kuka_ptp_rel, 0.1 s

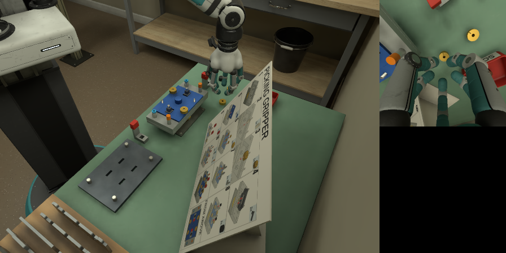R joints -55 61 63 0 56 30, 448 565 79, -1 0 -100, 90 43 -1, 33, tips 0 -24 146, 23 -8 147, 14 20 147, -15 20 147, -23 -7 147. Torso joints 775. Base. Camera 961 76 636, -56 38 -73, 58 82 -2

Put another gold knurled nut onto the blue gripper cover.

PTP_REL {A1 -0.10, A2 0.27, A3 -0.44, A4 -0.18, A5 0.31, A6 -0.02}
